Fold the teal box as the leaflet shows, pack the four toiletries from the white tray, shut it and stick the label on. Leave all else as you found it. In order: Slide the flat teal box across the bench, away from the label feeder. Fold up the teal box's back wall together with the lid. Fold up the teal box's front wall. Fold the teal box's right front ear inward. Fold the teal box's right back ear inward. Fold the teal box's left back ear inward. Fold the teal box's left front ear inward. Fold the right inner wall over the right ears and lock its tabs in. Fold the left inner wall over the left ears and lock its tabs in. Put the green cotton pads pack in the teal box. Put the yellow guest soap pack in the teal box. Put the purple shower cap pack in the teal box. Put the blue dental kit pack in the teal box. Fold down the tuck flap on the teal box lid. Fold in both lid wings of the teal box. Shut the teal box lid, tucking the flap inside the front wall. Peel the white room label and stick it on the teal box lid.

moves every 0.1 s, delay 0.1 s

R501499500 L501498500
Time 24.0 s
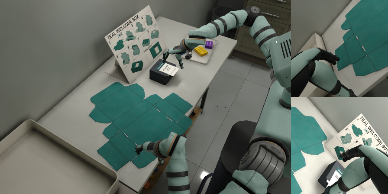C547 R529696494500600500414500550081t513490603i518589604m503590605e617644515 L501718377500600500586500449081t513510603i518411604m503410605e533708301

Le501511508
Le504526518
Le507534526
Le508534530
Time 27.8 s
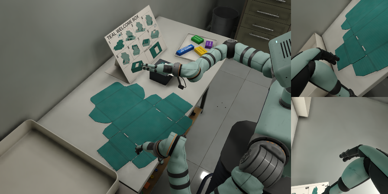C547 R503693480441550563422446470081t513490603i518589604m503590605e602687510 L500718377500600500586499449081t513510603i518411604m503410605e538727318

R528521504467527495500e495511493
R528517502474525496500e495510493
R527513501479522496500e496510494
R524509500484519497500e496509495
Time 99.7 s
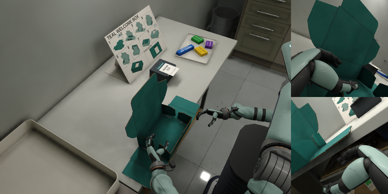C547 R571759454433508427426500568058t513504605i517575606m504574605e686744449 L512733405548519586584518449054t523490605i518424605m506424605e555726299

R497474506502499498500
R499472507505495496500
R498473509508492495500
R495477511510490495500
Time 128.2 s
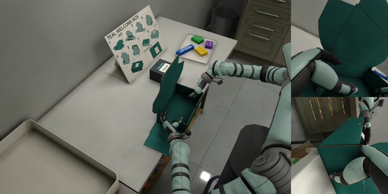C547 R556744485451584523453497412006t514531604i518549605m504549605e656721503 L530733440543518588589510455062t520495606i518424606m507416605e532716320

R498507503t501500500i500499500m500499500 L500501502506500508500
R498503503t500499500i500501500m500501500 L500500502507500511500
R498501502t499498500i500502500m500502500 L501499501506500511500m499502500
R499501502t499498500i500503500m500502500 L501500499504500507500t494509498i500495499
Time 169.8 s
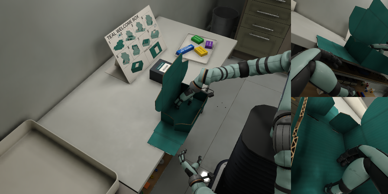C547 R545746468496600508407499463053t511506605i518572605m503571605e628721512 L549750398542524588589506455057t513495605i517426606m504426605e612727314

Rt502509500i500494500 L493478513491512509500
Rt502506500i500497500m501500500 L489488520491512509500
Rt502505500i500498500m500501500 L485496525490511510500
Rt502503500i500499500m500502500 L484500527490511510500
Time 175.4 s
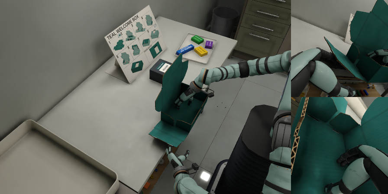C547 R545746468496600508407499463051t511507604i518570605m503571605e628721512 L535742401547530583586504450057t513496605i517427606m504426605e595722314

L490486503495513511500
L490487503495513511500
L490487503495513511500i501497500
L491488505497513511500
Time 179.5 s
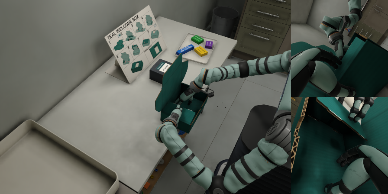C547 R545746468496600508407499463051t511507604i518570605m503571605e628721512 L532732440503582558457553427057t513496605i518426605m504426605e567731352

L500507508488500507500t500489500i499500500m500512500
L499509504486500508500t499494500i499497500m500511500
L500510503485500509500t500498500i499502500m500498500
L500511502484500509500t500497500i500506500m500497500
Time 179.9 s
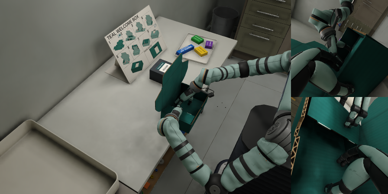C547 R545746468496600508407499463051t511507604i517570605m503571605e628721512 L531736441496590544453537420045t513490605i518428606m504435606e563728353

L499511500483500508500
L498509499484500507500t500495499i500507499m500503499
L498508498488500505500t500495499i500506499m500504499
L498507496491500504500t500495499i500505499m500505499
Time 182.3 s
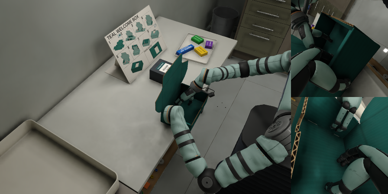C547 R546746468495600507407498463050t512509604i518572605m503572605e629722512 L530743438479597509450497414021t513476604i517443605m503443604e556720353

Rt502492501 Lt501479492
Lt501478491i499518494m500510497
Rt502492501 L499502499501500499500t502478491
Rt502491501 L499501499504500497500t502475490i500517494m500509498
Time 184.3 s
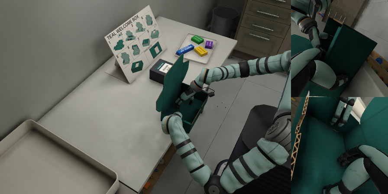C547 R546746469495600507407498463058t513503604i517574605m503572605e629722513 L530743438479594528450514415004t513469603i517453604m503452605e563726349

Rt503515500 L500498502500499514500t501488496i500507497m501505497
Ri501495500 L500500502502499514500t501489496i500506497
L500502501504499513500t500489496i499505498m501504498
Ri501495499 L500504501504499509500t500490497
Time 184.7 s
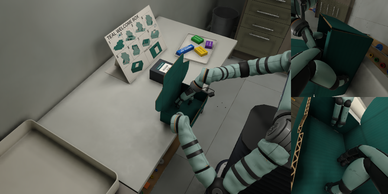C547 R546746469495600507407498463051t512510604i518574606m503572605e629722513 L529743438459587529449505414005t514470604i518453604m503452604e567730349

Rt504507501i501496500 L500505501
Rt504504501 L499506502
Rt504501501 L499508502
Rt504499501i500499500 L499508501t502490497i500504499
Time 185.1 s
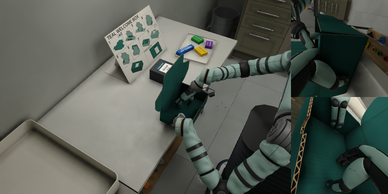C547 R546746468495600507407498463043t512515604i519570605m503572605e629722513 L529744438452582532450504414005t512470604i517453604m504452604e571733348

Rt504497501 Lt502489496i500505498m500502499
Rt504495501i499500500
Rt504494501
Rt505492501i499501500
Rt505491501i499502500
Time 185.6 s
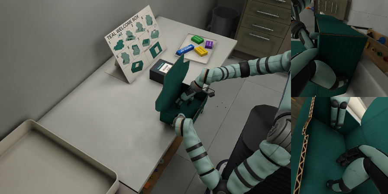C547 R546746468495600507407498463044t512514604i518570605m503572605e629722513 L529744438452582531450504413005t511470603i517453604m504452604e571733348

Rt505489501
Rt505488501i500502500
Rt505487501i500502500
R501508502t505485501i500503500m500501500 Lt503486495i500508497m500504498
R502500502t506480500i500505500m500505500 Lt503483493i500510496m500505498
R503489503t506477499 L499506501
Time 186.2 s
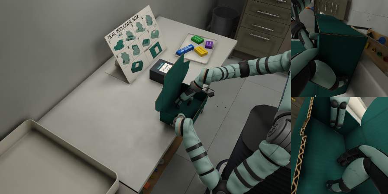C547 R546746468496600507407499463048t513512605i518573605m503572605e628721512 L529744438452582531450504413004t511470603i517453604m503452604e571733348

R505472504t503482497m500503500 L501502500t503483493
R508459505t497501499 L502500499
R511455506t495509500 L502500499m500506498
R516456509501499501500
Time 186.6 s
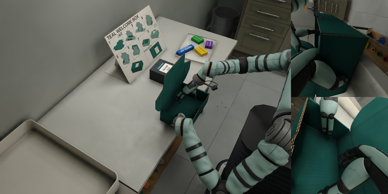C547 R548733470494600507407497463069t516494604i518576605m503576605e628718516 L529744438452582531450504414004t512469603i518453604m503452605e571732347

R526466514503499501500
R534476520505500501500t499502500 L499500500
R538485523506500501500 L490500502
R540491525506500501500e530496523 L482500504t502484494m501506497
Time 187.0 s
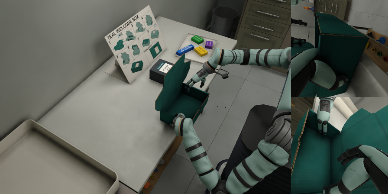C547 R560720478492599512407497462062t513502604i518576605m503576605e631710525 L528744438452582531450504414004t512469603i518453604m503452605e571732347

R541493526506500500500e533497522 L479500505500501500500t502489497i499507498m501504498
R541493525506499500500 L478500505
R541493525507499501500 L478500504500501500500t502486495i499509496m500505497
R535494521506500501500 L481500503t502484494i500510496m500506497e493498512
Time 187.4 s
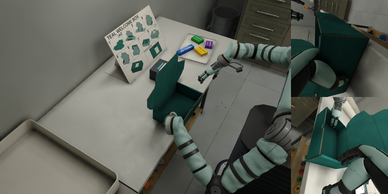C547 R577717489489597521408498462062t513502604i518576605m503576605e645708536 L519744440453582532449504414005t512470603i517453605m504451605e566730351

R520497512 L490500502500500501500t502483493i500511495e498500509
R507499504501500499500
hold
Lt502489496i499507497m500504498
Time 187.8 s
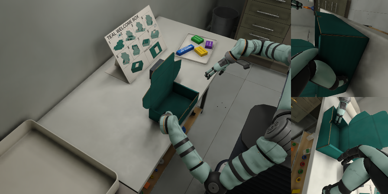C547 R584716494489596525408499461062t513502604i518576605m503576605e655705540 L515744441453582532448504415004t512469603i518453604m503452605e564729354

Lt502487495i499508497m500505498
Lt502484494i499510496m501506497
Lt502483493i500511495m501507497
hold
Lt502482493i499512495m500508497
R501499500
hold
Lt502484494i500511496m500507497
Lt501492498i501505499m500503499
L501499499t501500500i501500500m501500500
Lt500501500i500499500m500499500
Lt500501500i499498500m500498500
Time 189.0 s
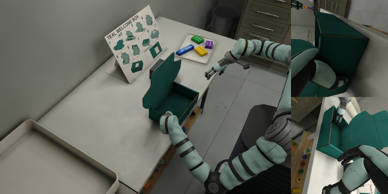C547 R584716494489596525408500462062t513502604i518576605m503576605e656705541 L515744441453582532448504415007t511471604i517452605m504451605e564729354

Lt500502500i499498500m500498500
L501499500t500504500i500496500m500496500
L501496500t501510500i501489500m500490500
L501493500i501489500
L500490499
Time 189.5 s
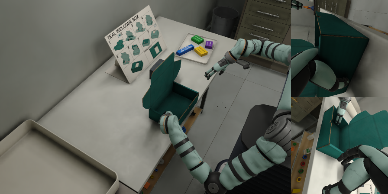C547 R584716494489596525408500462062t513502604i518576605m503576605e656705541 L515744441453582532448504414016t511475604i517447605m503446605e564729354

R501499500 L500488499
L501480499t501502501m500499500
L502471499
L502466499
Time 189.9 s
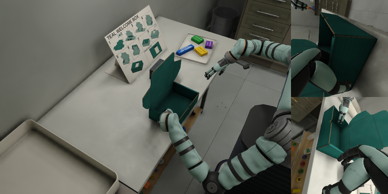C547 R584716494489596525408500462062t513502604i518576605m503576605e656705541 L515738441453582532448504414030t512482604i517439605m503439605e561726353

L502465498
L503471491501498496500e491488495
L504479481503495491500
L506486474504494487500
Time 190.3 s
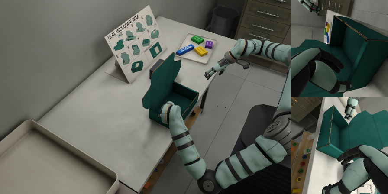C547 R584716494489596525408500462062t513502604i518576605m503576605e656705541 L515724439454583532450505414031t513483605i517439605m503439605e556719351

L506491471504493486500
L505494470504492486500
L505495470504492485500
L506495471504492485500
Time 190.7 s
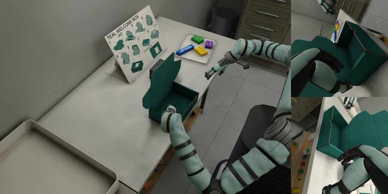C547 R584716494489596525408500462062t513502604i518576605m503576605e656705541 L518720427468589533462520410031t513483605i517439605m503439605e559717340

L506495471504492485500
L506495470504492485500
L506494470504492486500e515498480
L505494470504492486500
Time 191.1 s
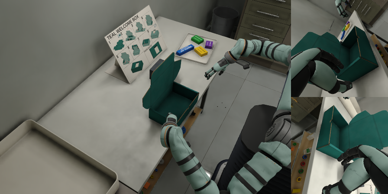C547 R584716494489596525408500462062t513502604i518576605m503576605e656705541 L521719414485592536480533408031t513483605i517439605m503439605e565715329

L505495471504493485500
L506495471504493485500
L506495471503492486500
L505496479502494490500
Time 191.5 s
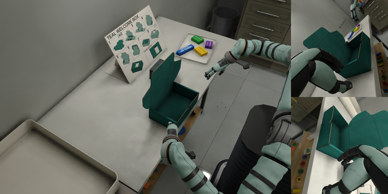C547 R584716494489596525408500462062t513502604i518576605m503576605e656705541 L523717401501591541499541409031t513483605i517439605m503439605e573713320

hold
hold
hold
hold
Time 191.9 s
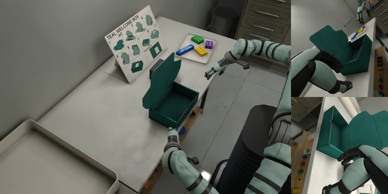C547 R584716494489596525408500462062t513502604i518576605m503576605e656705541 L525716396506590543508543410031t513483605i517439605m503439605e576712316

hold
hold
L503499499
hold
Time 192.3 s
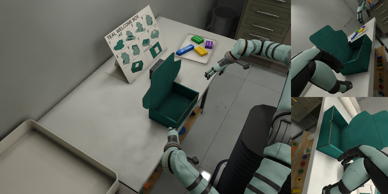C547 R584716494489596525408500462062t513502604i518576605m503576605e656705541 L525716396506590543507543410031t513483605i517439605m503439605e576712316

hold
hold
B505497500
B515489500
B527480500
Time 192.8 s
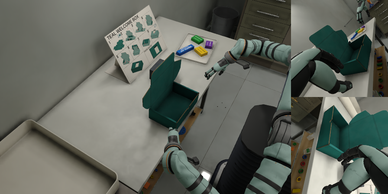C547 R584716494489596525408500462062t513502604i518576605m503576605e655705541 L525716396506590543507543410031t513483605i517439605m503439605e576712317

B537473500
B542469499
B543469499
B538473500
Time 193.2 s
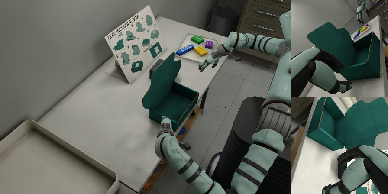C547 R577717512489596525408500462062t513502604i518576605m503576605e649706558 L517716414506590543507543410031t513483605i517439605m503439605e568712334

B528480500
B515488500
hold
hold
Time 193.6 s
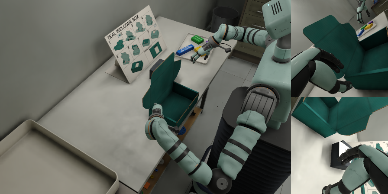C547 R570717527489596524408500462062t513502604i518576605m503576605e642705573 L511716429507590543507542410031t513483605i517439605m503439605e563712348

hold
hold
hold
hold
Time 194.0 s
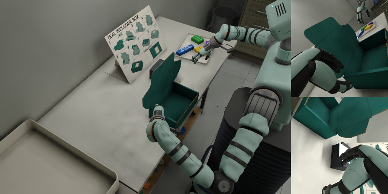C547 R571716525489596525408500462062t513502604i518576605m503576605e642705572 L512716427506590543507543410031t513483605i517439605m503439605e563712348

hold
hold
hold
hold
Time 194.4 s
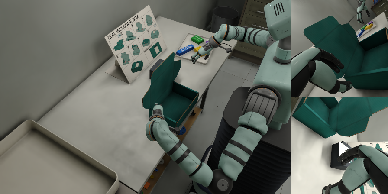C547 R571716526489596525408500462062t513502604i518576605m503576605e642705573 L511716428506590543507543410031t513483605i517439605m503439605e563712348

R504500522500498500500t500496500i500505500m500505500 L500500498502496494500
R508501544500496500500t500491500i500509500m500510500 L500501495504493487500
R510502551500495500500i500508500e541504503 L502500494504492485500
R510502550500495500500e535505500 L502500493504492485500
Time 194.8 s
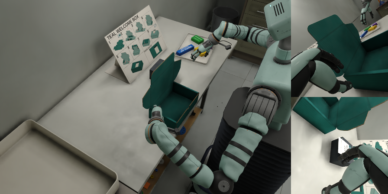C547 R572717535489596525409500459071t513498604i518581606m503581605e651705574 L511717426513588546516544412031t513483605i517439605m503439605e564712347

R509501550501495500500i500501500e529502499 L501501493504491485500
R508501550501495500500e523501499 L500502493504491485500
R508502550501495500500e518500499 L500502493505492485500
R508502550501495500500e513500499 L500502493505492485500
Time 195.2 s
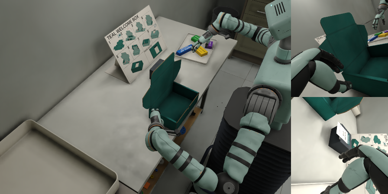C547 R575718554487596523412500452081t513493604i518586605m503586605e664707574 L512717424524581553535544417031t513483605i517439605m503439605e567712345

R509501550501495500500e507499500 L501501493504491485500
R509501549501495500500 L502502493504491485500
R509501549501495500500 L501502493504492485500
R508501549501495500500 L500501493504492485500
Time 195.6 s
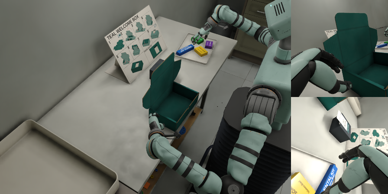C547 R579719579485596522417499445081t513493604i518586605m503586605e668706574 L512718421535569564558537428031t513483605i517439605m503439605e572713343

R508502549501496500500 L501502493504492485500
R508502549501496500500e485494504 L502502493505492485500
R509503549501495499500e480493504 L502502492505491485500
R508508546501495499500 L501502493504492486500
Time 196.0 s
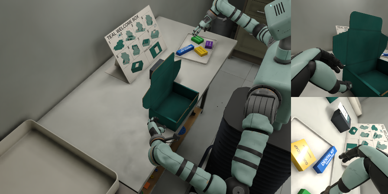C547 R582721602482596521421499439081t513493604i518586605m503586605e665703576 L512719418541555573574526438031t513483605i517439605m503439605e576713341

R508522535 L501500496502495491500
R507532522502499500500
R505523510
R502507502501500499500
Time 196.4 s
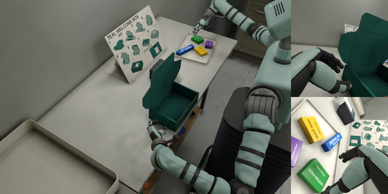C547 R585730618481596520424499435081t513493604i518586605m503586605e658703576 L512720417542546578582518445031t513483605i517439605m503439605e578712339

hold
hold
hold
R500499499
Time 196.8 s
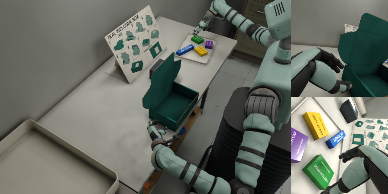C547 R585732618482596521424500435081t513493604i518586605m503586605e658704576 L512720417542546578582518445031t513483605i517439605m503439605e578712339

hold
R500498499
hold
L501499499
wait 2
R499508498t500507500i500497500m500495500
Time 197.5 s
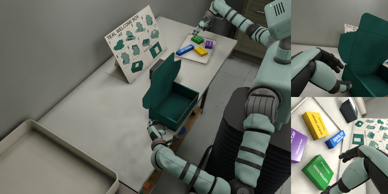C547 R585732618482596521424500435081t513493604i518586605m503586605e657704576 L512720417542546578582518445031t513483605i517439605m503439605e578712339

R498516497
R499517497t500506500i500497500m500494500
R500514499t500506500i500496500m500495500
R501513499t500506500i500496500m500495500
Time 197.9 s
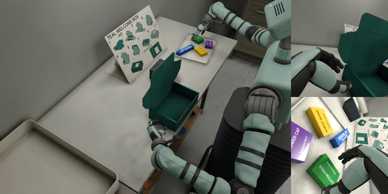C547 R584739618482596521424500435069t513500604i518582606m503580605e657706574 L512720417542546578582518445031t513483605i517439605m503439605e578712339

R501511499t500506500i500496500m500495500
R501506499t500506500i500497499m500495500
Rt500506500i500496500m500495500
Rt500505500i500496500m500495500
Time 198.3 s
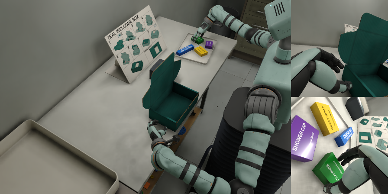C547 R584743617482596521424500435056t513507604i518577605m503574605e657709573 L512720417542546578582518445031t513483605i517439605m503439605e578712339

Rt500505500i500494500m500495500
R501499500t500505500m500495500
Rt500499500i500495500m500501500
Rt499500500i500499500m501500500
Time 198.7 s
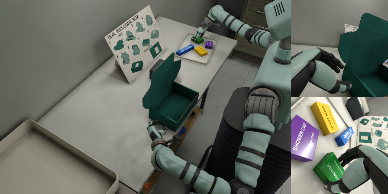C547 R584743618482596521424500435048t513510604i518571605m503571605e657709573 L512720417542546578582518445031t513483605i517439605m503439605e578712339

Rt500503500i500499500m500499500
hold
hold
hold
Ri500498500
hold
hold
R501498500
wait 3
R501481499
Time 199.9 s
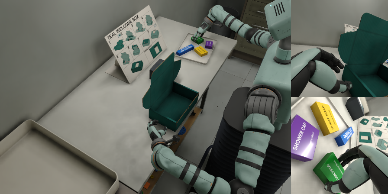C547 R584743618482596521424500435049t513510604i518571605m503571605e656709573 L512720417542546578582518445031t513483605i517439605m503439605e578712339

R501464499
R501458499
R501459496
R498463486500499500500
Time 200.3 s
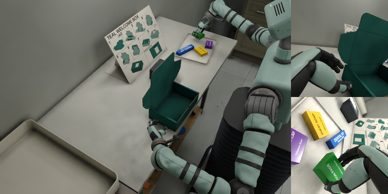C547 R584731618482596521424500435049t513510604i518571605m503571605e658703576 L512720417542546578582518445031t513483605i517439605m503439605e578712339

R494470473
R492482460500498500500
R490494450e509512495
R489500447499498501500
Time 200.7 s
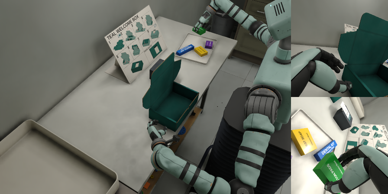C547 R582719607482596521425501434049t513510604i518571605m503571605e662700577 L512720417542546578582518445031t513483605i517439605m503439605e578712339

R488501447
R488501447499498500500
R488501447499497500500
R489501446499497501500e492510496
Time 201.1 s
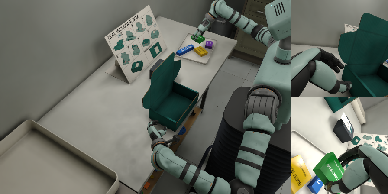C547 R577719583482596521427501432049t513510604i518571605m503571605e664705575 L512720417542546578582518445031t513483605i517439605m503439605e578712339

R489501446499498501500e488511495
R488501446499498500500e484509496
R488500447499497500500e481507496
R489500447e478507495
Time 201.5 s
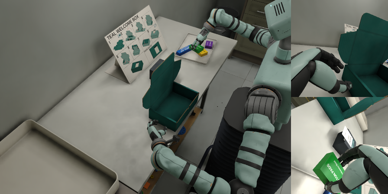C547 R571720560481596520429501430049t513510604i518571605m503571605e659708573 L512720417542546578582518445031t513483605i517439605m503439605e578712339

R488500447499498501500e474507494
R488500447499497501500e471507492
R489500447e468507490
R489500447499498500500e465507488
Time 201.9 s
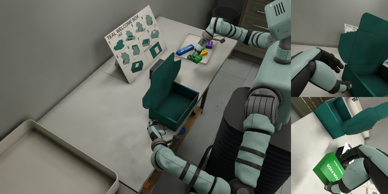C547 R566721536480596519431500427049t513510604i518571605m503571605e649711571 L512720417542546578582518445031t513483605i517439605m503439605e578712339

R489500447499497500500e463506486
R488500448e461505482
R487500449500498501500e461504478
R482499450500497501500e459503474
